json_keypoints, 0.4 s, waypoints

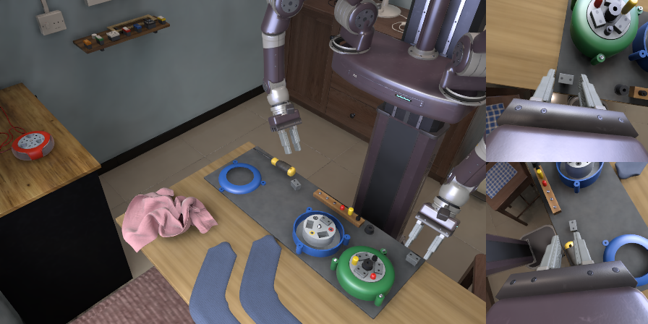R 323 -167 128, 16 59 -79, 97 -26 0, 27. L 322 312 64, 56 1 -83, 1 -100 0, 46. Base. Camera 1125 474 976, -50 -55 -67, -74 67 0
{"right": {"points": [304.4, -237.7, 223.1, 300.6, -160.6, 128.3, 345.6, -172.7, 128.1]}, "left": {"points": [255.3, 310.9, 163.2, 322.6, 278.9, 63.5, 321.8, 344.9, 63.6]}, "base": [0.0, 0.0, 0.000]}

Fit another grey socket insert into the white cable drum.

{"right": {"points": [304.4, -237.6, 223.0, 300.7, -160.4, 128.2, 345.7, -172.5, 128.1]}, "left": {"points": [264.4, 310.8, 141.5, 331.3, 278.1, 41.8, 331.1, 344.1, 41.8]}, "base": [0.1, 0.0, 0.000]}
